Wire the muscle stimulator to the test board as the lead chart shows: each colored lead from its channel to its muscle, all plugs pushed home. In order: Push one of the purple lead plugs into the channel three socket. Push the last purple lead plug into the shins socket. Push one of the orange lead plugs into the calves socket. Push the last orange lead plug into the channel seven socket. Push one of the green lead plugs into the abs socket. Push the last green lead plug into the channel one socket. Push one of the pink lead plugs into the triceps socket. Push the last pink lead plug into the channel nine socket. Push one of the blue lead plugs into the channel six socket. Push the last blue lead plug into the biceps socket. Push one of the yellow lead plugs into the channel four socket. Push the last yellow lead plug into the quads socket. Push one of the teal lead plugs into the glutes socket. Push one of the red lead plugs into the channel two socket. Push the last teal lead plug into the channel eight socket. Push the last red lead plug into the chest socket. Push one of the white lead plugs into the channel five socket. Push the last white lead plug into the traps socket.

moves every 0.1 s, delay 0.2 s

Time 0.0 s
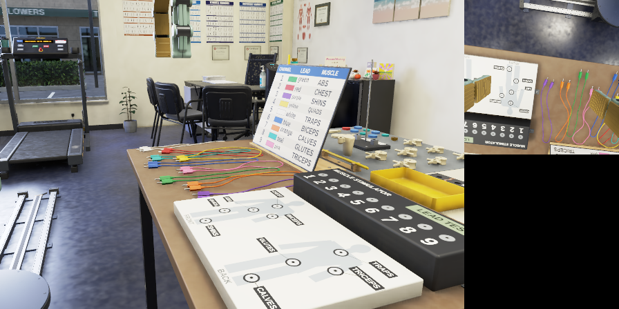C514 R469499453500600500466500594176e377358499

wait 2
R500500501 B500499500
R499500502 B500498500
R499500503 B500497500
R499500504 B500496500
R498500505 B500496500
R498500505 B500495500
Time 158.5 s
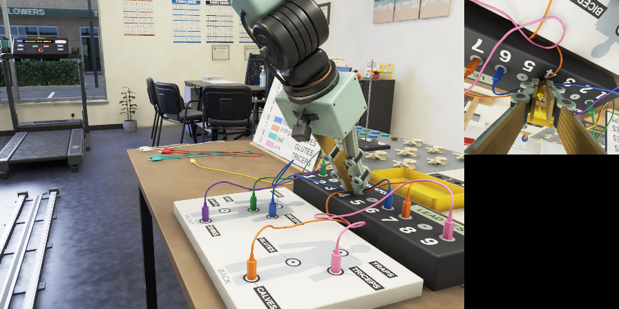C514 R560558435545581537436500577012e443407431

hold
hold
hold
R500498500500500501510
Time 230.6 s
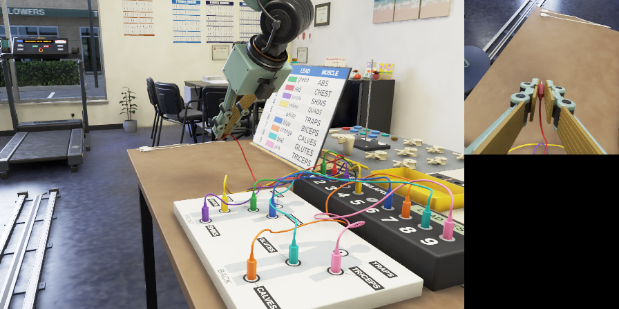C514 R495542494464579549581501558012e442392462

R515492470481500488500
R515495471481500488500
R515496472480501488500
R515497471480501487500
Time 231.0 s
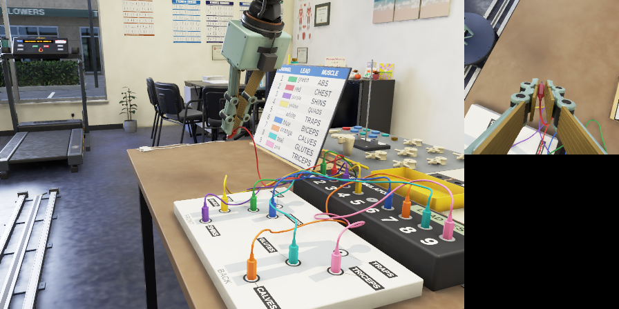C514 R501538482478593529582501557012e433379466

R514498471480501487500
R514498472481501487500
R515499473481501488500
R515500472480500488500
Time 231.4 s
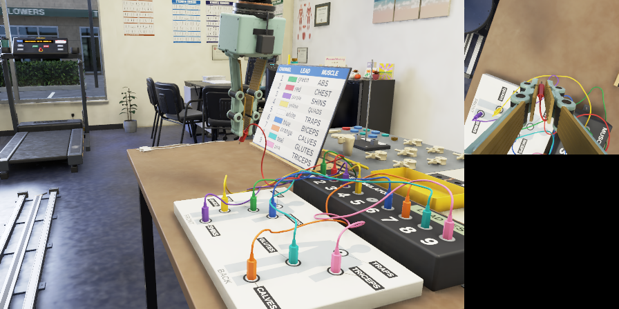C514 R507537470495600505583501555012e427371471

R514501472480501488500
R514502475482501488500
R513502478484501489500
R512505478485500490500
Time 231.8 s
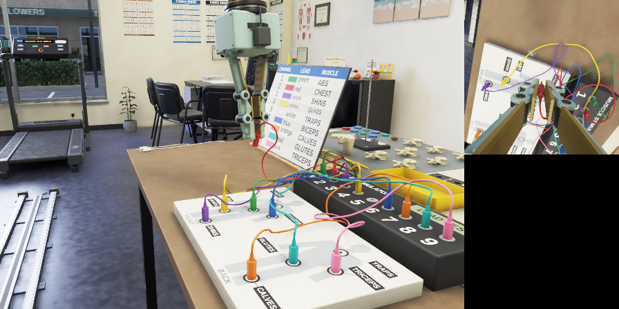C514 R513537458511598482584501554012e424368475

R513507475485501491500
R514510475487501492500
R514514478491500494500
R510516483
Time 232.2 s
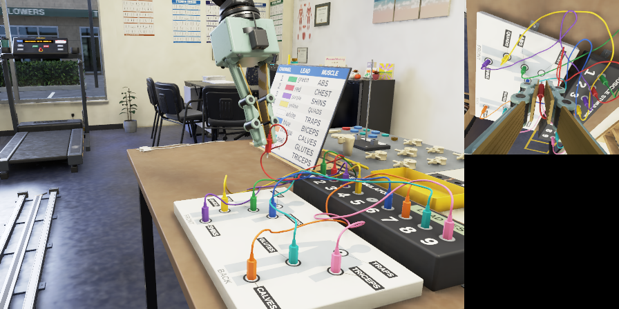C514 R518540448522591465585500553012e426370478

R506515491
R502511498
R500506500
hold
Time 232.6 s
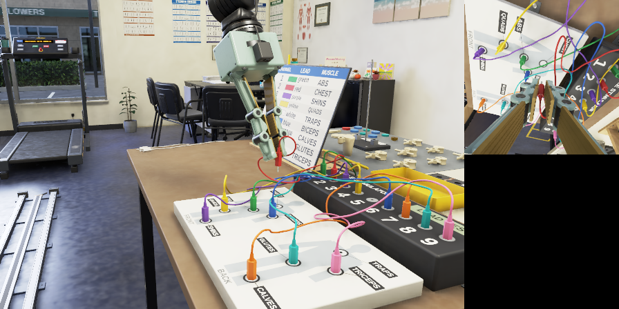C514 R521545444524589462585500553012e430375477

hold
R500501500
hold
hold
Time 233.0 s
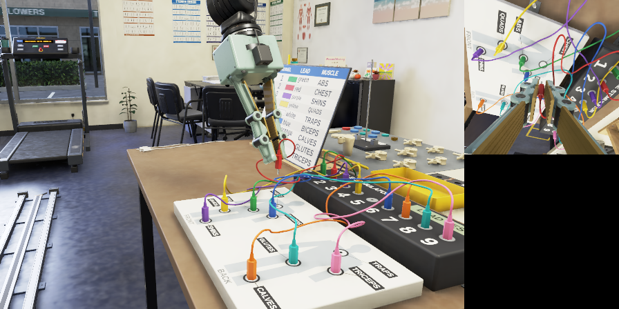C514 R521546444525589462585500553012e430375477

R499506501
R497514502
R497522502
R498525501
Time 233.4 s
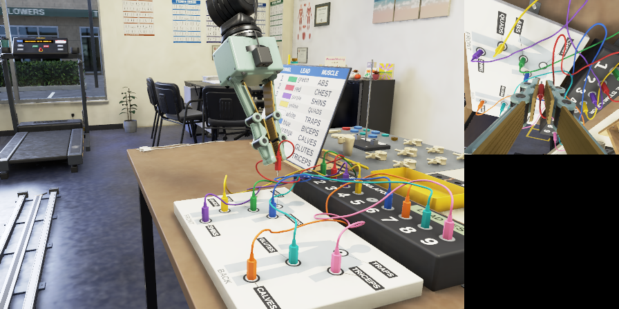C514 R520548444524589462585500553012e432377477

R499526501
R500524500
R502517499
R505510497
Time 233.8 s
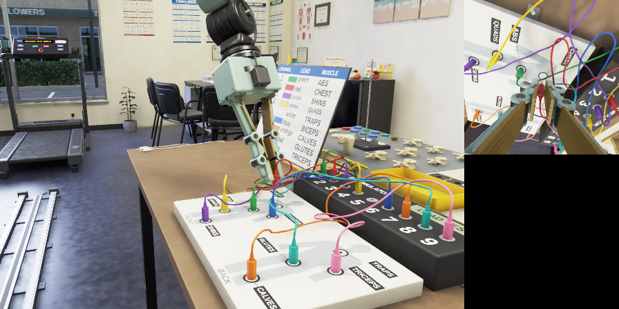C514 R520559445524589461585500553012e437383478

R503504497
hold
hold
R500500500
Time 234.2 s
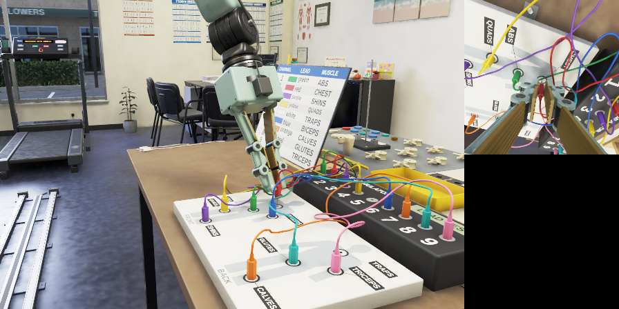C514 R521561444524589462585500553012e438386477

hold
R501502500
R501503500
R500504500
R500504500
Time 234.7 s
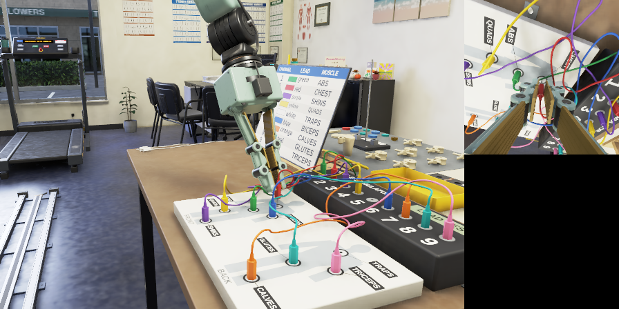C514 R521562444524589462585500553012e439386477

R500505500
R500505500
R500503500
hold
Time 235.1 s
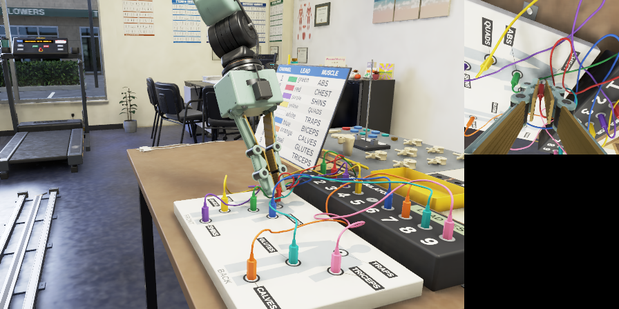C514 R521564444524589462585500553012e440387477

hold
R500504500
R500507500
R500509500
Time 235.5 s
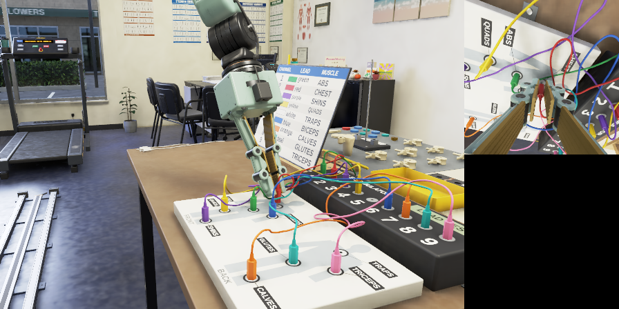C514 R521564444524589461585500553012e440387477

R500509501
R500509501
R500510501
hold
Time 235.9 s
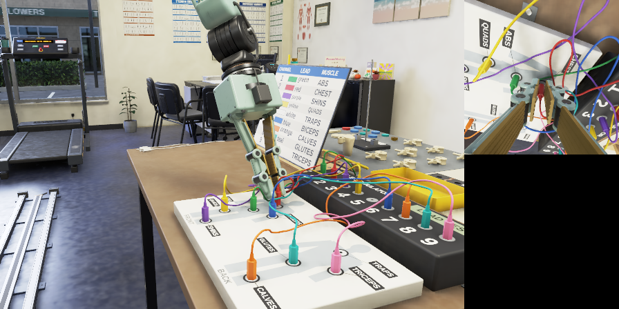C514 R521565444525588461585500553012e441389477

hold
R500502500
R500499500
R500498500
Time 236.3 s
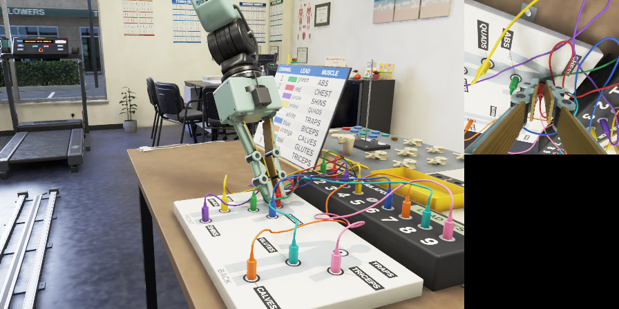C514 R521566444525588461585500553012e441389477

hold
hold
R500500500
hold
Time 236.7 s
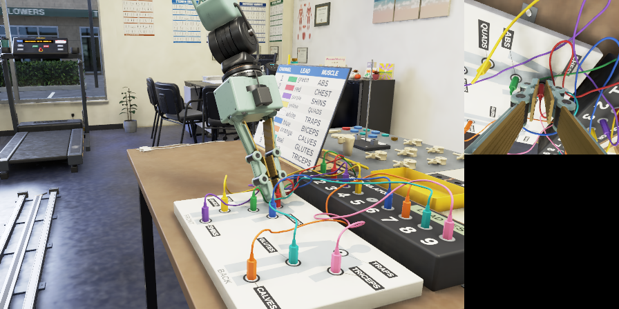C514 R521566444524589462585500553012e441389477

hold
hold
hold
hold
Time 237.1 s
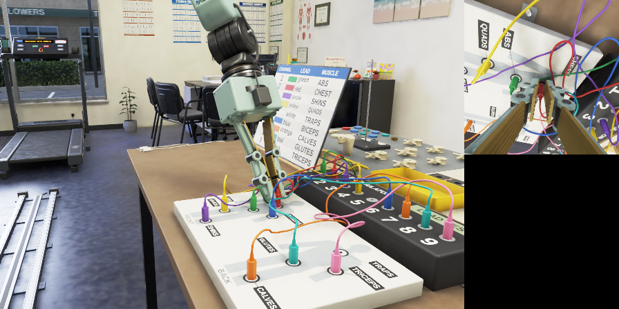C514 R521566444525589462585500553012e441389477

hold
hold
R500500500500500500510
R500499500500500499508
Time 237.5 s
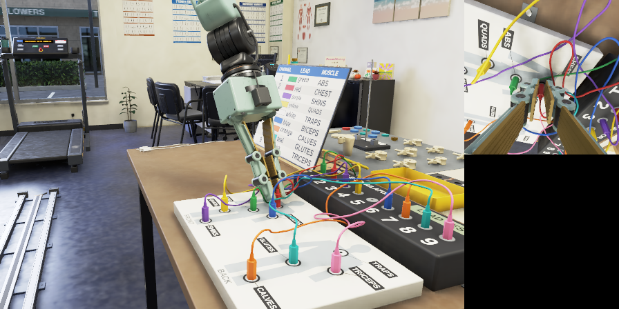C514 R521566444524589462585500553012e441389477

hold
hold
R500498501
R498492503
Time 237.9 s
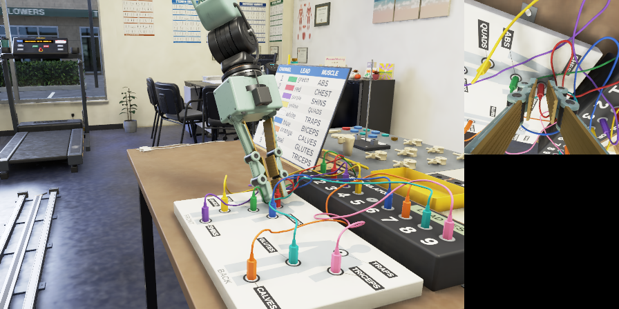C514 R521566444525589462585499553021e441389477

R495483507
R492471513
R489462518
R485459524
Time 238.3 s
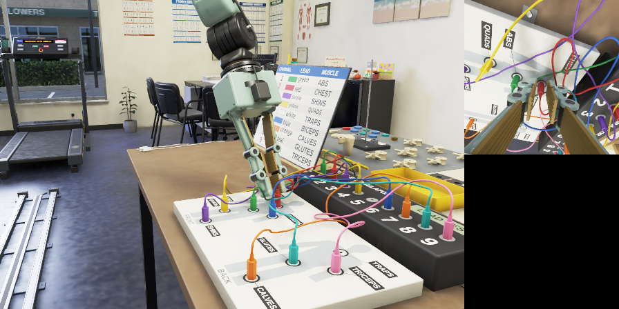C514 R520561446525589462585499553021e437383479

R480463529500500502500
R477473535500498505500
R474483540501496509500
R472492542502493513500
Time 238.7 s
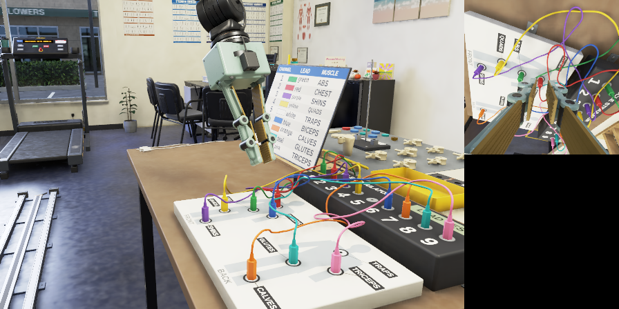C514 R513545456525589462584499554021e426370486

R472498542503490516500
R472501542504489518500
R472503542504489518500
R473505543505490518500
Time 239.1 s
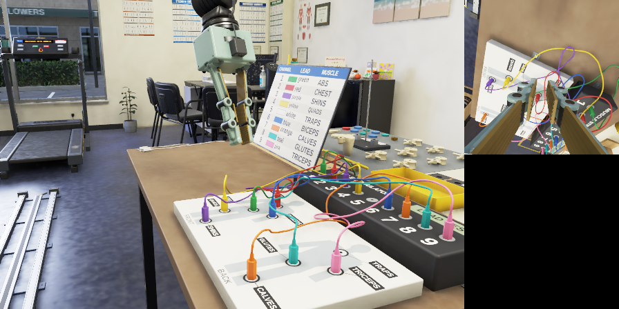C514 R502542473515593466576511564021e422367494

R472505543505490518500
R472506543505489518500
R472506543504489518500
R472506544504489518500
